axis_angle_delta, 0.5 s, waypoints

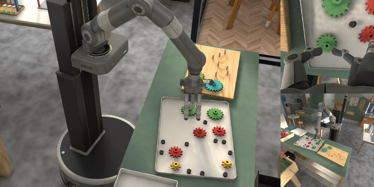R 574 57 61, 2 -3 -100, 41 -91 4, 27, tips 0 -26 158, 30 124 157, 0 24 160, -30 124 157. Base. Camera 950 -1252 1350, -34 66 -67, 89 46 0

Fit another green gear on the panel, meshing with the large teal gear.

position: 0.0 -0.2 -4.0; rotation: -0.70 -0.06 -0.71 0.3; gripper: 2.6; thumb: 0.0 0.0 0.0; index: 0.0 0.0 0.0; middle: 0.0 0.0 -0.1; ring: 0.0 0.0 0.0
base: 0.0 0.0 0.0
